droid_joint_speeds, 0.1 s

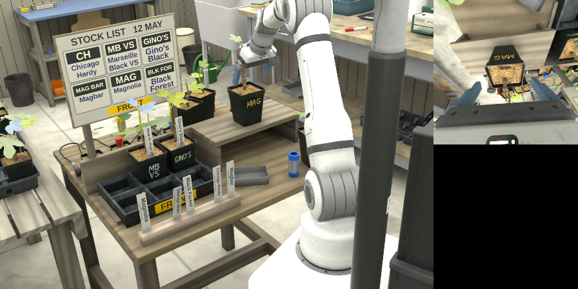R joints 43 26 86 14 44 -31, 571 -418 290, 42 -16 -89, 34 94 0, 110. Torso joints 481. Base. Camera -315 814 822, 58 -68 -45, -78 -62 -7

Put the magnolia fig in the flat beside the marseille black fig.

[-0.03, 0.14, 0.00, 0.02, -0.14, -0.01, 0.00, 0.000, 0.000, 0.000, 0.00]
